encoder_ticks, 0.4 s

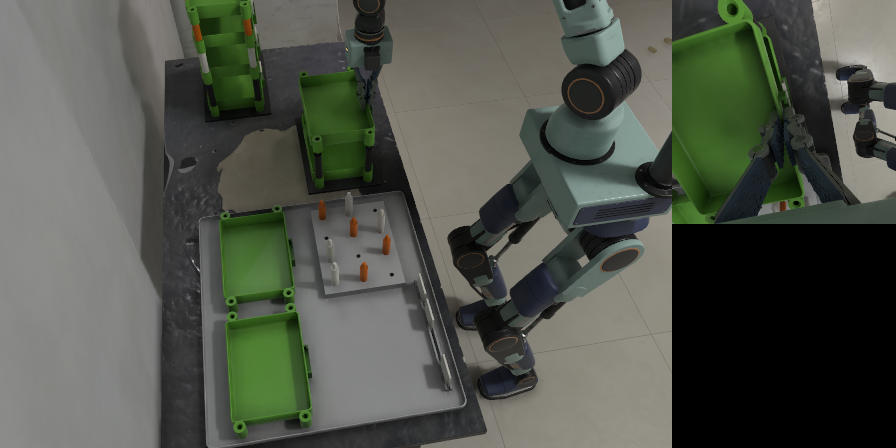R joints 55 32 25 107 -19 44 -110, 416 -277 163, 1 -1 -100, -100 0 -1, 2. Torso joints 371. Base. Camera 653 800 1128, -9 -60 -80, -99 16 -1
2675,2417,2328,3271,1830,2543,795,2,371,0,0,2048

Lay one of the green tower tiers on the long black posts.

2673,2425,2324,3275,1825,2527,798,0,371,0,0,2048
